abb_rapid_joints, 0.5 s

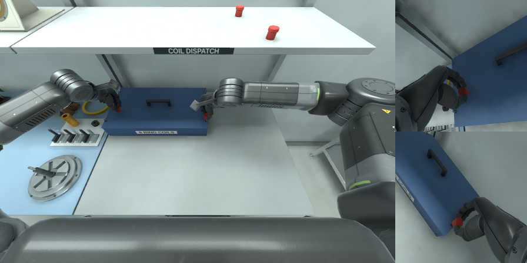R joints 88 33 -95 112 50 -67 66, 471 -39 125, 0 0 -100, 93 38 0, 19, tips 15 30 124, 23 64 125, 6 64 125, -10 43 56, -22 42 51. L joints 66 69 -66 105 52 -67 53, 512 374 130, 0 -1 -100, -98 -22 0, 17, tips 14 -31 124, 24 -61 125, 6 -64 125, -10 -43 56, -22 -42 51. Torso joints 296. Base. Head 0 54. Camera 82 2 574, 55 0 -83, 0 -100 0
T_ROB_R: MoveAbsJ [87.7,33.1,-95.1,112.2,50.1,-66.5,66.1], vmax, fine, tool0;
T_ROB_R: g_MoveTo 19.2;
T_ROB_R: Set_thumb [15.4,29.7,123.8];
T_ROB_R: Set_index [23.4,64.2,125.2];
T_ROB_R: Set_middle [6.4,63.7,124.8];
T_ROB_R: Set_ring [-10.1,43.0,55.8];
T_ROB_R: Set_little [-21.9,41.6,51.0];
T_ROB_L: MoveAbsJ [65.5,68.7,-66.1,105.5,52.4,-66.9,53.0], vmax, fine, tool0;
T_ROB_L: g_MoveTo 16.5;
T_ROB_L: Set_thumb [14.1,-30.6,123.9];
T_ROB_L: Set_index [23.9,-60.7,124.9];
T_ROB_L: Set_middle [5.5,-63.6,125.3];
T_ROB_L: Set_ring [-9.9,-43.1,55.6];
T_ROB_L: Set_little [-21.8,-41.8,50.9];
Set_torso [296.3];
Set_base [0.0,0.0,0.0];
Set_head [0.0,54.3];

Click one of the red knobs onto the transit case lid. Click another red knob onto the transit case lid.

T_ROB_R: MoveAbsJ [87.1,33.8,-95.1,112.6,49.0,-65.6,66.5], vmax, fine, tool0;
T_ROB_R: g_MoveTo 4.5;
T_ROB_R: Set_thumb [16.0,36.4,122.2];
T_ROB_R: Set_index [22.9,60.4,124.0];
T_ROB_R: Set_middle [6.3,61.2,124.3];
T_ROB_R: Set_ring [-10.2,43.2,55.6];
T_ROB_R: Set_little [-21.2,40.8,51.5];
T_ROB_L: MoveAbsJ [70.1,55.2,-64.0,75.4,57.3,-62.3,36.5], vmax, fine, tool0;
T_ROB_L: g_MoveTo 1.5;
T_ROB_L: Set_thumb [17.2,-57.6,112.9];
T_ROB_L: Set_index [21.8,-50.6,120.9];
T_ROB_L: Set_middle [5.5,-47.6,117.3];
T_ROB_L: Set_ring [-10.1,-42.9,55.5];
T_ROB_L: Set_little [-21.1,-41.0,51.8];
Set_base [-0.1,0.1,0.0];
